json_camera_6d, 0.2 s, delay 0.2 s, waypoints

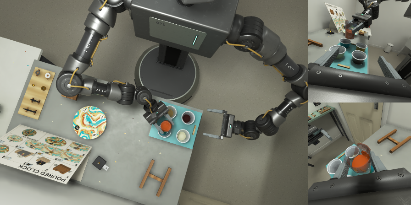R 60 119 1166, 54 73 43, -78 62 -8, 56. L 263 98 1187, -97 -17 15, 19 -97 14, 110. Base. Camera 1344, 1 -13 -99
{"right": {"position": [0.060, 0.119, 1.166], "rotation": [0.326, 0.286, -0.901, -0.777, 0.624, -0.083], "gripper": 0.056}, "left": {"position": [0.263, 0.098, 1.187], "rotation": [-0.122, -0.161, -0.979, 0.191, -0.972, 0.136], "gripper": 0.110}, "base": [0.000, 0.000, 0.000]}

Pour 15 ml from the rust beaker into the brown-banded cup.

{"right": {"position": [0.061, 0.119, 1.167], "rotation": [0.325, 0.277, -0.904, -0.777, 0.623, -0.088], "gripper": 0.051}, "left": {"position": [0.262, 0.098, 1.187], "rotation": [-0.123, -0.160, -0.979, 0.187, -0.973, 0.136], "gripper": 0.110}, "base": [0.000, 0.000, 0.000]}
